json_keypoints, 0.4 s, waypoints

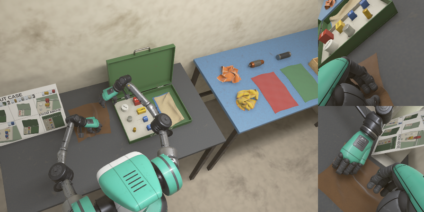R 633 -191 150, 0 0 -100, 20 98 1, 47, tips 15 16 124, 21 78 125, 4 77 126, -12 78 122, -28 80 109. L 574 -56 14, 0 -3 -100, 17 99 -3, 9, tips 16 -38 123, 21 -60 124, 4 -64 125, -12 -58 122, -28 -60 109. Base. Camera -244 205 1637, 40 -37 -83, -53 -84 12
{"right": {"points": [632.6, -191.4, 270.5, 626.3, -223.4, 150.3, 639.3, -158.2, 150.6], "thumb": [15.1, 16.0, 124.2], "index": [21.2, 77.5, 125.3], "middle": [3.6, 77.5, 125.5], "ring": [-12.4, 77.9, 121.5], "little": [-27.9, 80.4, 109.4]}, "left": {"points": [574.4, -53.0, 133.9, 576.7, -42.0, 13.5, 571.7, -70.9, 14.4], "thumb": [15.7, -37.6, 122.9], "index": [20.8, -60.3, 124.3], "middle": [3.8, -63.5, 124.8], "ring": [-12.3, -58.0, 121.5], "little": [-28.0, -60.2, 109.4]}, "base": [0.0, 0.0, 0.000]}

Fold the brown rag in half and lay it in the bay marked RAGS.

{"right": {"points": [633.7, -191.4, 269.8, 627.3, -223.3, 149.7, 640.3, -158.3, 150.0], "thumb": [15.2, 15.8, 124.2], "index": [21.2, 77.0, 125.3], "middle": [3.6, 76.9, 125.5], "ring": [-12.4, 77.4, 121.5], "little": [-27.9, 80.6, 109.4]}, "left": {"points": [575.3, -45.4, 129.8, 576.3, -42.1, 9.5, 572.9, -61.8, 10.6], "thumb": [16.8, -48.3, 119.0], "index": [20.8, -53.2, 122.3], "middle": [3.8, -58.5, 123.8], "ring": [-12.4, -57.5, 121.5], "little": [-27.1, -59.3, 109.4]}, "base": [0.1, -0.1, -0.001]}
